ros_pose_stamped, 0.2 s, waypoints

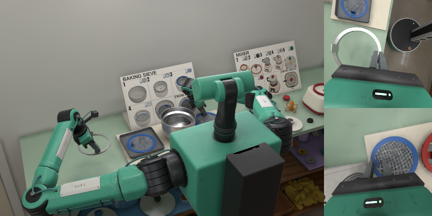R 736 -317 42, -3 -42 -91, -100 4 1, 26. L 512 344 202, -2 -44 -90, -100 3 1, 4. Base. Camera -801 593 1314, 75 -32 -57, -41 -91 -2
right_pose: {position: {x: 0.7364, y: -0.3168, z: 0.0424}, orientation: {x: 0.676, y: -0.705, z: 0.147, w: 0.159}}
right_gripper: {position: 0.0258}
left_pose: {position: {x: 0.5119, y: 0.3438, z: 0.2017}, orientation: {x: 0.679, y: -0.698, z: 0.155, w: 0.165}}
left_gripper: {position: 0.0044}
base: {forward: 0.0000, left: 0.0000, turn_left: 0.000}

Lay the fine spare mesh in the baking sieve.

right_pose: {position: {x: 0.7364, y: -0.3168, z: 0.0428}, orientation: {x: 0.676, y: -0.705, z: 0.147, w: 0.159}}
right_gripper: {position: 0.0000}
left_pose: {position: {x: 0.5120, y: 0.3436, z: 0.2019}, orientation: {x: 0.679, y: -0.698, z: 0.156, w: 0.165}}
left_gripper: {position: 0.0000}
base: {forward: -0.0001, left: 0.0000, turn_left: 0.000}
